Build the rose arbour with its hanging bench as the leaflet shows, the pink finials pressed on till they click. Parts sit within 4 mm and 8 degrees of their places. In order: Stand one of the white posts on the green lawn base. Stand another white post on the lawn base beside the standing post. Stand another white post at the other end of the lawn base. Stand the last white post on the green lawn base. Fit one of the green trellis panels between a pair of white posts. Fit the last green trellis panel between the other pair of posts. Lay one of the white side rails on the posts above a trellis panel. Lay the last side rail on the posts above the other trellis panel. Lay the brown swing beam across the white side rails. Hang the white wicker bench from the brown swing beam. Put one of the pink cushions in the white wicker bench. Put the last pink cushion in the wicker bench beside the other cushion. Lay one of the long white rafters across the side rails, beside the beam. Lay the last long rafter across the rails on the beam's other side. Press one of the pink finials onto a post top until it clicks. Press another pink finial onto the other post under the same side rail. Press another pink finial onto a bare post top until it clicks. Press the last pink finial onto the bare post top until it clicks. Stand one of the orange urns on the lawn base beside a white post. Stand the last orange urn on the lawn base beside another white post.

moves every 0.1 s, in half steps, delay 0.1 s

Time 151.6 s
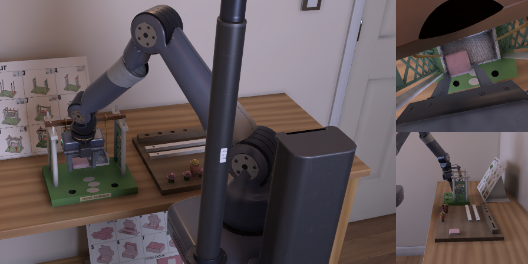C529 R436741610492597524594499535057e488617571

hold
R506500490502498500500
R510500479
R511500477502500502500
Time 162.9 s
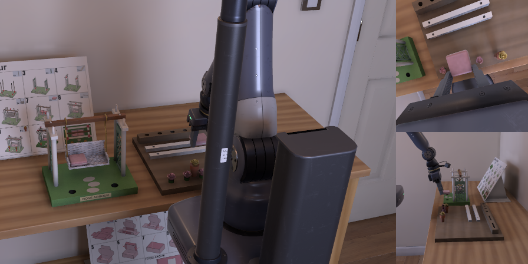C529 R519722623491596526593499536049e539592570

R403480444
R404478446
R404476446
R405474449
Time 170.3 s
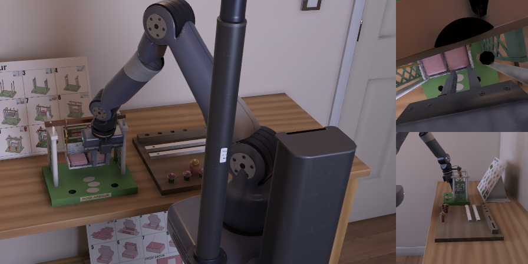C529 R449740615490596525593500536026e495612574

R511476477
R507474486
R505482493
hold
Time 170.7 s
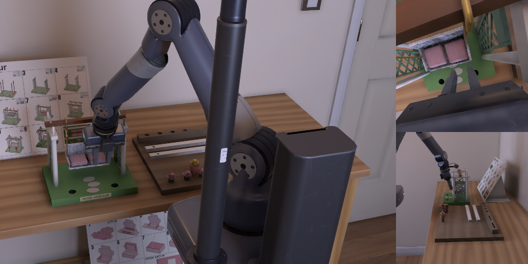C529 R450736612490596525593500536026e497609571

hold
hold
R502498500
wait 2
R500508502
R499516506
R498520511500502498500
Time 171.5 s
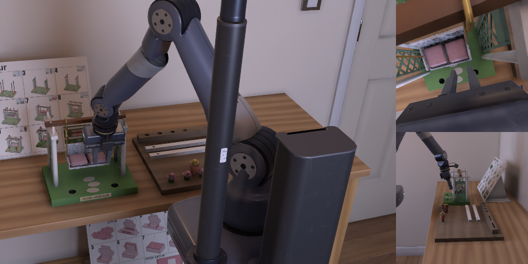C529 R450737612490596525593500536026e496610572

R498520511
R498512511
R497504513
R497500513
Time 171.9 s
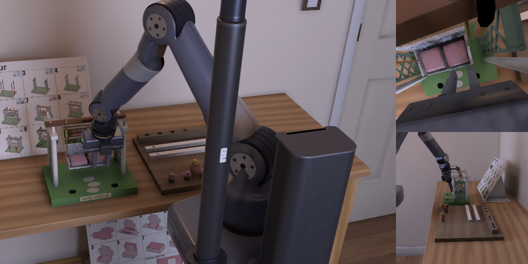C529 R449740614491596525594499535026e494613574

R498498511
hold
hold
R507492486
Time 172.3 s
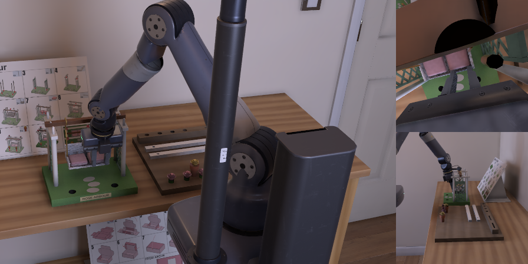C529 R448740616492596525594499535026e494613575

R511484475
R511476477
R507472484
R505482493
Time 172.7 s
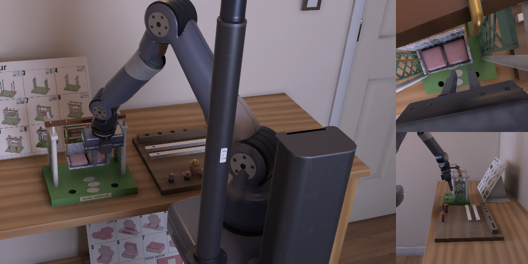C529 R450738613491596525594499535026e496610572

hold
hold
R502498500
hold
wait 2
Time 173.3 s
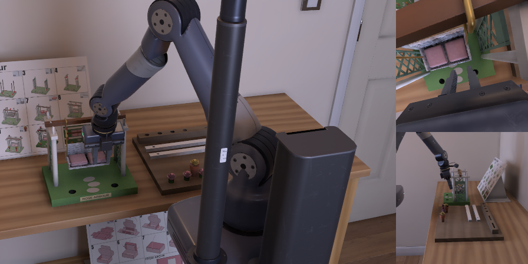C529 R450735612491596525594499535026e497609571

hold
R505480495500494500500
R508458488500486498500
R514430480499476496500
R518414480497468495500
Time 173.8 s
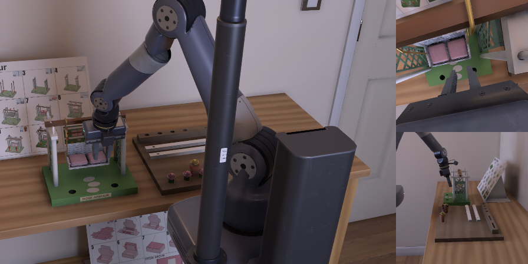C529 R451727610490597524589498545026e503603567

R523412483497466495500
R526420488496466493500
R532430497496464493500
R538444506496464493506
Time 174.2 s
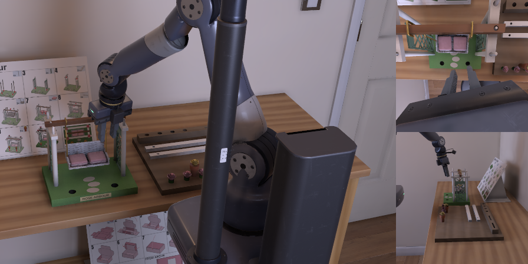C529 R456709607489598518575496566026e515595561

R546458514497464495500
R551474526499464494500
R558496540498464492500
R565512551496464493500
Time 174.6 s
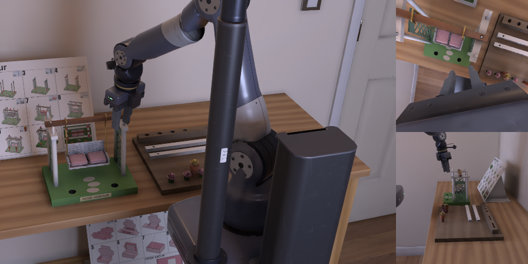C529 R465703611489598514557494582032e522592560

R571530560496466493500
R574538566499466494500
R574542567499468494500
R572540566499468494500
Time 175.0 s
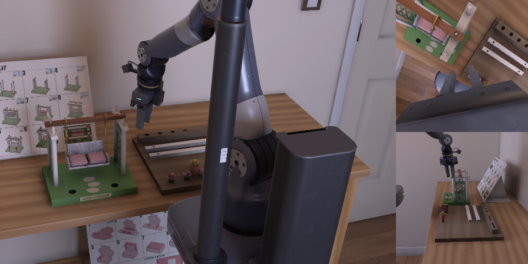C529 R480710624491599509534495594032e525594568

R570540564499468494500
R572540566498468492500
R574540566498468492500
R572540566499468494500
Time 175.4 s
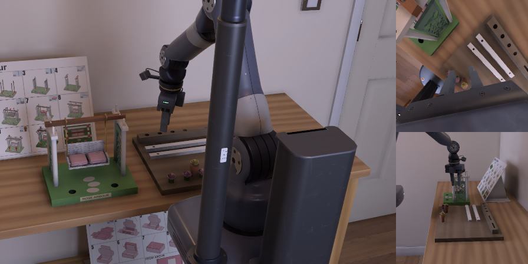C529 R498720640494600504507497600032e527600584

R572540566499468494500
R572540566499468494500
R574540566499468494500
R574542566499468494500
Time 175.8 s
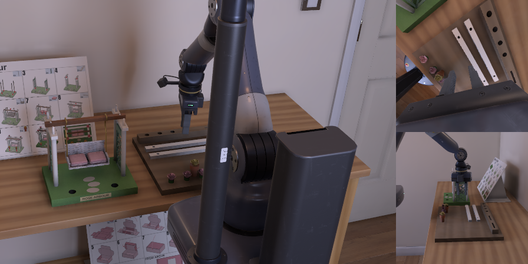C529 R513730655497600501483499599032e532609597

R564542559499470494500
R556544551501474494500
R538538533501484496500
R520530516502492498500
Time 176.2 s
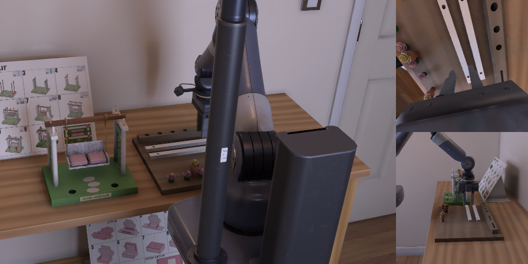C529 R525739665500600499465501594032e536618607

R508516507
R502504500500500500500
hold
hold
hold
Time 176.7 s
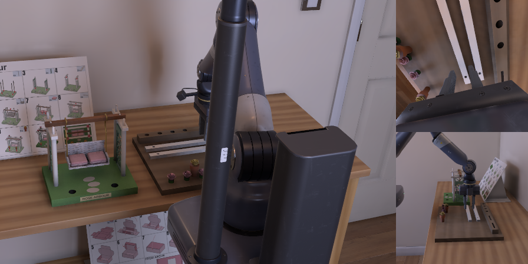C529 R526741666501600499464501593032e536620609

hold
R500498498
hold
R500498498
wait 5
R488504492
R472512486
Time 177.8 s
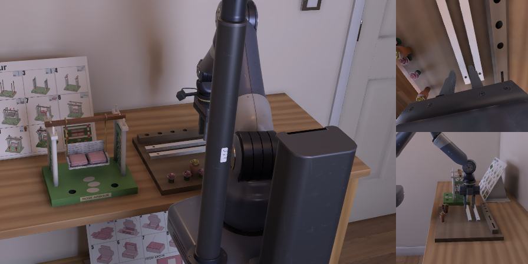C529 R525742666501600499464501593032e535620609

R454522479
R445530475
R454536479
R471538488
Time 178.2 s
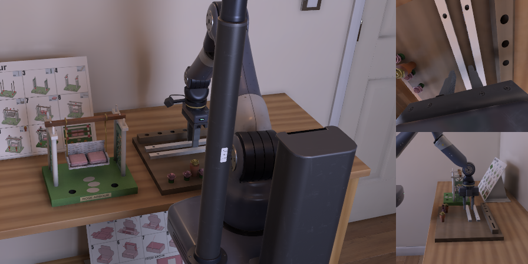C529 R515748661501600499464501593032e529623610

R486534493
R495526497
R502512498
R502504498
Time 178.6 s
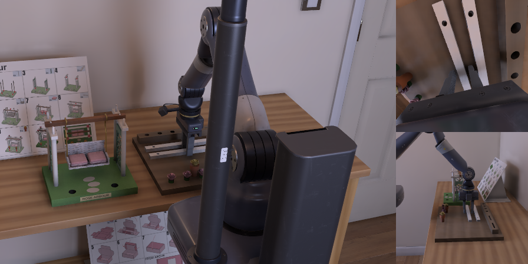C529 R513754661501600499464501593032e527626612

hold
R502498500500500500480
hold
hold
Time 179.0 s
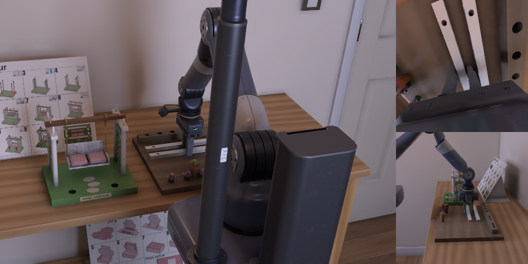C529 R513754661501600499464501593018e527626612

hold
hold
hold
R500478498
R500456498
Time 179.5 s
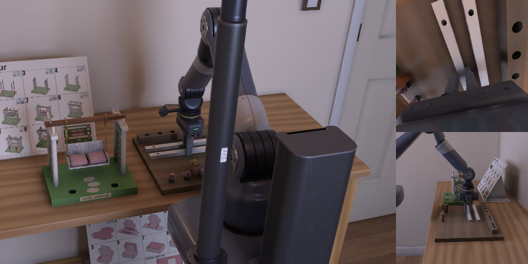C529 R513754661501600499464501593017e527626612

R497428497
R495406495
R490398492
R484398491
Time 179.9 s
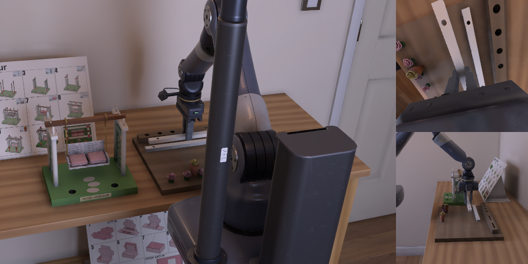C529 R512737660501600500464501593017e528618605

R475400489
R466402487
R455406483
R446414479
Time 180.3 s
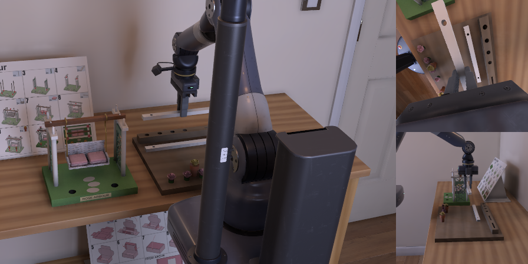C529 R505715658501600500464501593017e529607594

R435426474
R424434472
R415448470
R413464468
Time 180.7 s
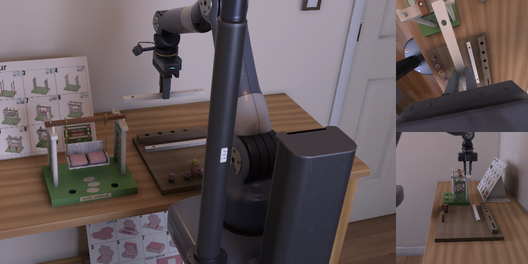C529 R490700653501600500464501593017e525602586

R409476467
R404486466
R402496466
R402502464
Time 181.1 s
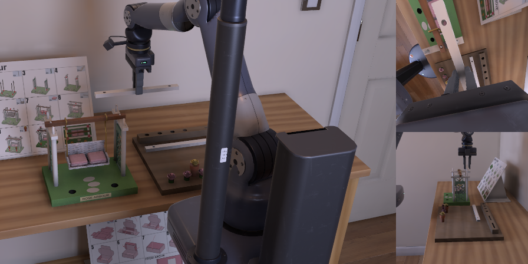C529 R466696646502600499464501593017e514605583

R411512469
R424520472
R453526482
R477526491
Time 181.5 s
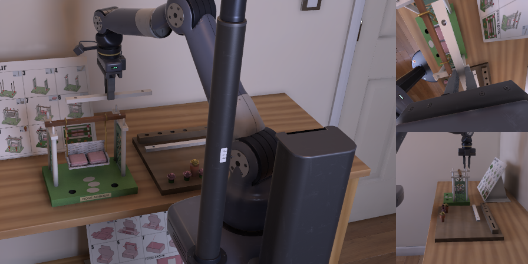C529 R450700640502600500464501593017e505610583

R495516497
R502504500
hold
hold
hold
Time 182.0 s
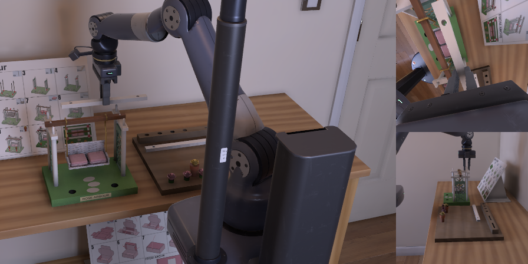C529 R449702640501600499464501593017e504611584

hold
R504498499
R506498499
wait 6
R484498493
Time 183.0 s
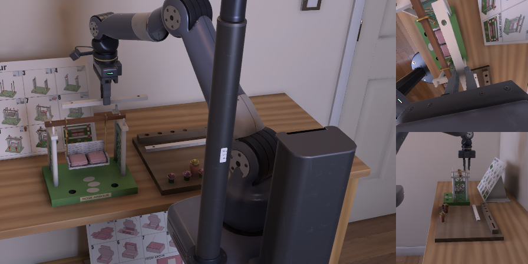C529 R449702640501600499464501593017e504611584

R464500485
R446502477
R439502475
R450500478
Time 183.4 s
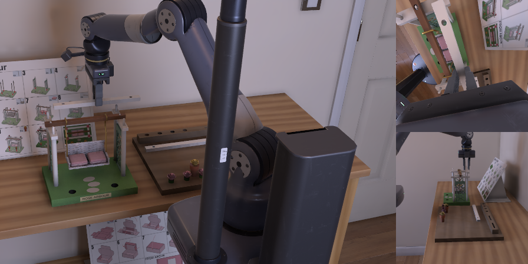C529 R440703637502600499464501593017e498615583

R466500485
R486502493
R497508497
R502508498
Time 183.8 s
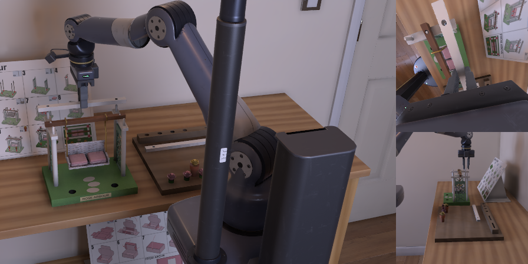C529 R433704634501600500464501593017e495617583

R502508500
R504510499
R504514499
R502514500
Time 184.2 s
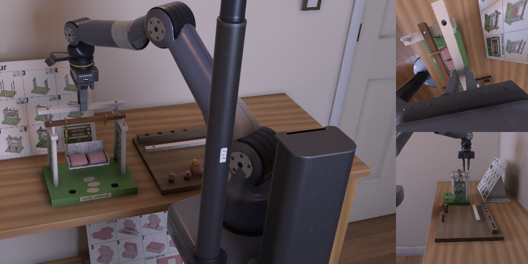C529 R433706634501600499464501593017e495618583

R502514500
R502512500
R503510497
R503506497
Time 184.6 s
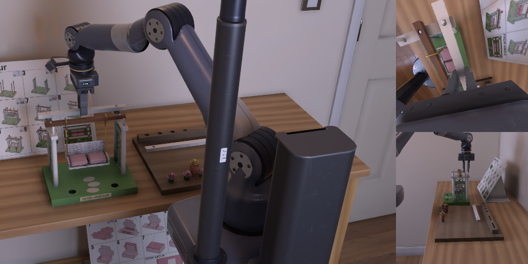C529 R433710634501600500464501593017e494619584

R502500500
R502498500
hold
R504498499500500500512
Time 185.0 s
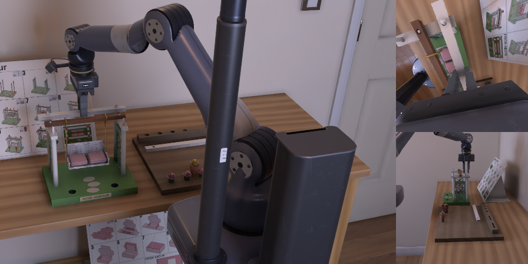C529 R433710634501600499464501593017e494619584

hold
hold
R502498498
hold
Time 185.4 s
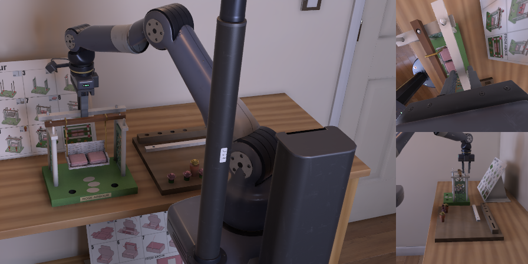C529 R434710634501600499464501593029e494619584

hold
hold
R504478499
R509458502
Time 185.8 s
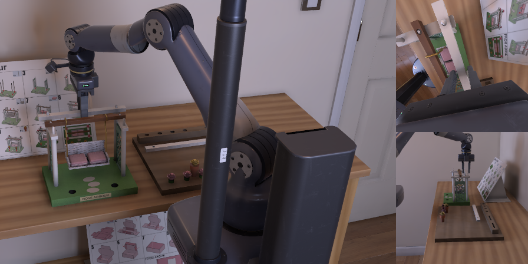C529 R433709634502600499464501593029e494619584

R529446512
R555448525500500502503
R578468536
R591492541
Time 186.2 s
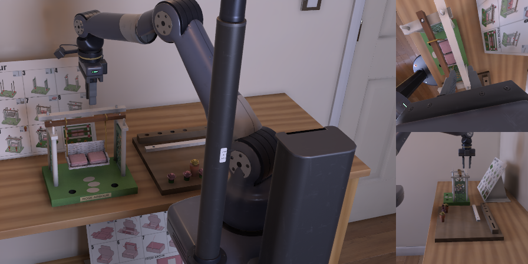C529 R444699639500600500464500593032e502612583

R596510544
R596520544
R594528545
R594530545
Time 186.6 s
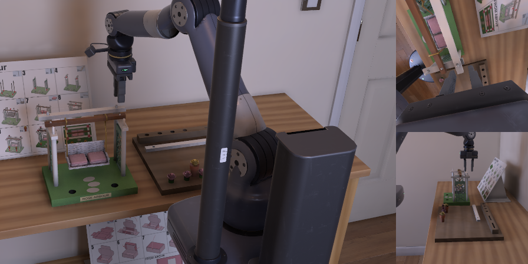C529 R464703649500600499464501593032e511609587

R592530543
R592532543
R590532544
R592534543
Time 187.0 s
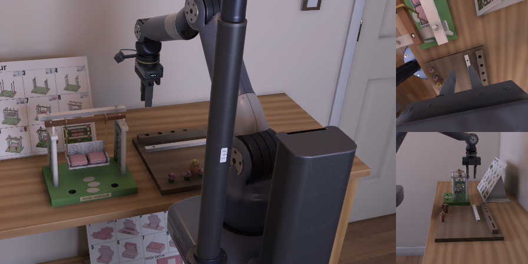C529 R483711658500600499464501593032e519610593

R592534543
R591536541
R589540542
R585544541
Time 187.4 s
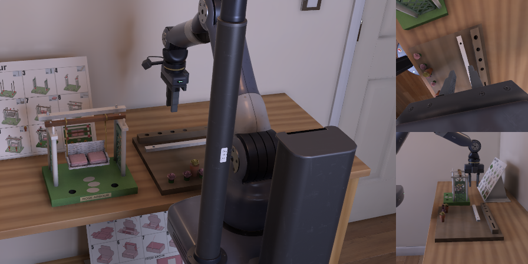C529 R501718666500600499464501593032e525612598

R580552538
R576560536
R562566529
R546568521
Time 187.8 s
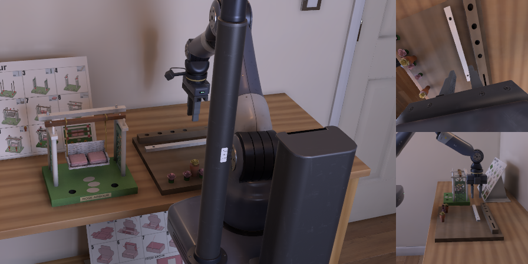C529 R519732675500600499464501593032e533621609

R525556511
R511538504
R502516500
R502504498
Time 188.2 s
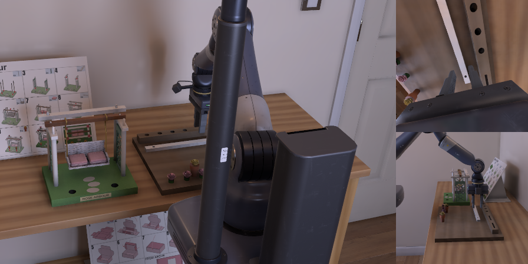C529 R522741676500600499464501593032e534626613

hold
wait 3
R498498498
hold
hold
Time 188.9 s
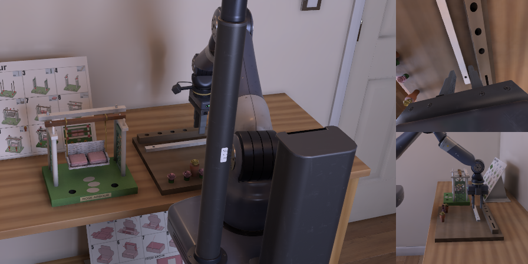C529 R522741677500600499464501593032e534626613

hold
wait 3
R488506492
R472514486
R454522479
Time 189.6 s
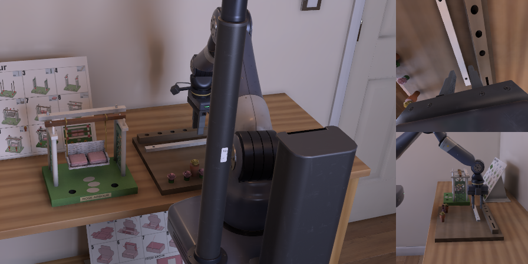C529 R519743675500600499464501593032e532627613

R448528477
R456534479
R472538486
R488534492
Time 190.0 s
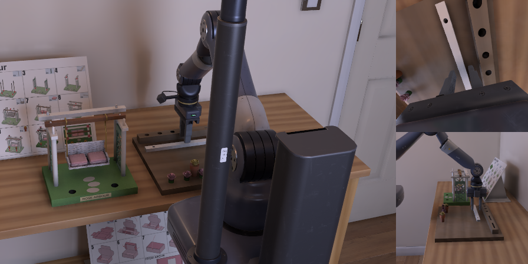C529 R510749672501600499464501593032e527629614

R497526497
R500512498
hold
R502498500
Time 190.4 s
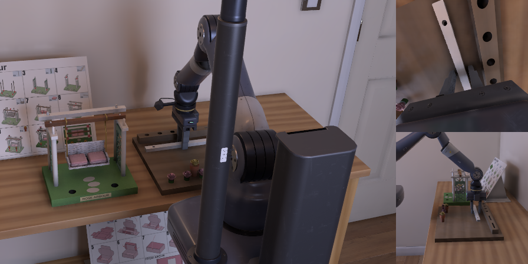C529 R509754671500600499464501593032e526633615

R502498500500498500480
hold
hold
hold
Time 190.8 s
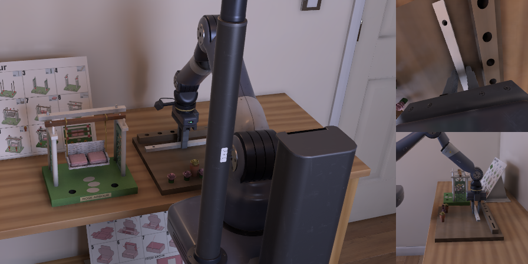C529 R509754671500600499463501593017e526633615

hold
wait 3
R502478498
R502452498
R499422494
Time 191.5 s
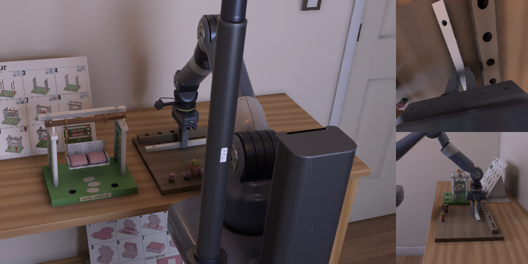C529 R509751671500600499463501593017e526629614

R496404491
R489394486
R484390481
R477396472
